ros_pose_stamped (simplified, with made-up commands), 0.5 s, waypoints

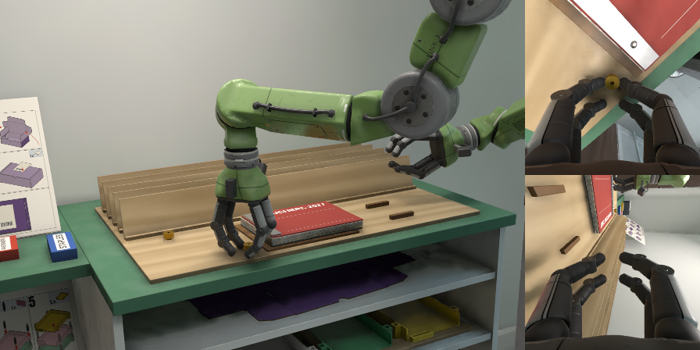R 445 -37 931, 26 94 -21, 1 22 98, 19, tips 18 -17 147, 18 17 147, -18 17 147, -18 -18 147. L 329 382 846, 0 0 -100, -78 -63 0, 18, tips 19 16 147, 18 -18 147, -18 -16 147, -18 18 146. Base. Camera -649 799 1257, 88 -41 -25, -43 -90 -3
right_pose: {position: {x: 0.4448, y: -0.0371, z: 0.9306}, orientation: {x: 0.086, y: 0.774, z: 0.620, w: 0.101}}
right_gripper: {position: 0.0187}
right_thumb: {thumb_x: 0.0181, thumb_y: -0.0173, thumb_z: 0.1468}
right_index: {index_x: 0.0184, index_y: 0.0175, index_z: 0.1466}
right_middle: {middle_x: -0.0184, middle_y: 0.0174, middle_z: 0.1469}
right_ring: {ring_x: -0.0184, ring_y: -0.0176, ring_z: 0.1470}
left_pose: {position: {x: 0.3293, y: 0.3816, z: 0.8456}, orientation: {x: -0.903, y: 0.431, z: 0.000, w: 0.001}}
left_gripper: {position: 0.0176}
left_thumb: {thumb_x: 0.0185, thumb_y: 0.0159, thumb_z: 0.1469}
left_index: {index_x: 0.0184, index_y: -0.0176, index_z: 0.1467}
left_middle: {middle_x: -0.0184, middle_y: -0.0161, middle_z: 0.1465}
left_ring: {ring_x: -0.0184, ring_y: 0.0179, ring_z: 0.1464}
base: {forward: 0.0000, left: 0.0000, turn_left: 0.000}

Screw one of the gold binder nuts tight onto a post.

right_pose: {position: {x: 0.4447, y: -0.0364, z: 0.9307}, orientation: {x: 0.086, y: 0.773, z: 0.620, w: 0.101}}
right_gripper: {position: 0.0182}
right_thumb: {thumb_x: 0.0181, thumb_y: -0.0162, thumb_z: 0.1457}
right_index: {index_x: 0.0184, index_y: 0.0177, index_z: 0.1466}
right_middle: {middle_x: -0.0184, middle_y: 0.0168, middle_z: 0.1460}
right_ring: {ring_x: -0.0184, ring_y: -0.0173, ring_z: 0.1469}
left_pose: {position: {x: 0.3292, y: 0.3814, z: 0.8456}, orientation: {x: -0.903, y: 0.430, z: -0.001, w: 0.002}}
left_gripper: {position: 0.0178}
left_thumb: {thumb_x: 0.0185, thumb_y: 0.0159, thumb_z: 0.1459}
left_index: {index_x: 0.0184, index_y: -0.0174, index_z: 0.1461}
left_middle: {middle_x: -0.0184, middle_y: -0.0068, middle_z: 0.1466}
left_ring: {ring_x: -0.0184, ring_y: 0.0095, ring_z: 0.1464}
base: {forward: 0.0001, left: -0.0009, turn_left: 0.000}
